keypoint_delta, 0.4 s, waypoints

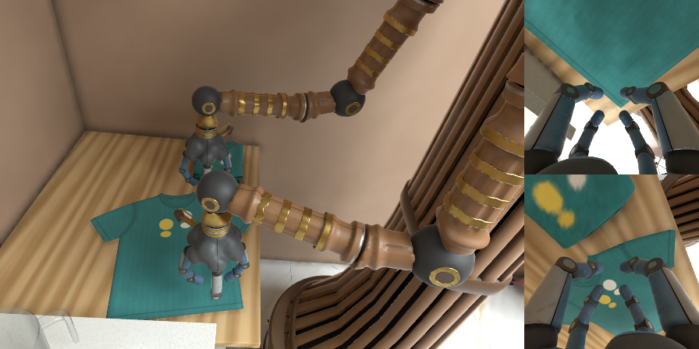R -97 724 826, 0 100 0, 18 0 -98, 49, tips 0 -35 179, 35 0 179, 0 35 179, -35 0 179. L -33 725 475, 0 100 -1, -18 1 98, 49, tips 0 35 179, 34 0 179, 0 -34 179, -35 0 178. Camera 827, 7 63 77, 99 -12 0

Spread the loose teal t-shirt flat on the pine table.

R501541500498500504500500495t500500499i501500500m500501500r499500500 L499541500502499496500499505t500500500i501500500m500499500r500500500
